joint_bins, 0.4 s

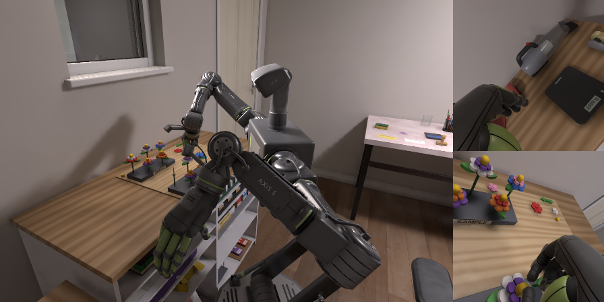R joints 134 37 -123 129 101 -102 156, 354 -235 138, -1 -1 -100, 21 -98 1, 0, tips 17 37 104, 18 60 107, 7 43 70, -10 40 62, -21 40 56. L joints 83 93 -45 124 76 -107 62, 336 455 236, 0 0 -100, -77 -64 0, 96, tips 15 12 123, 21 -106 124, 4 -106 125, -13 -107 122, -28 -104 102. Torso joints 363. Base. Camera 297 882 637, -10 -91 -40, -99 10 1

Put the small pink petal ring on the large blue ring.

138 136 133 124 127 121 103 58 127 122 127 127 134 128 128 128 131 128 128 128 128 128 129 128 128 128 128 128 128 128 255 128 128 128 128 128 128 128 128 128 128 128 128 128 128 128 128 128 128 128
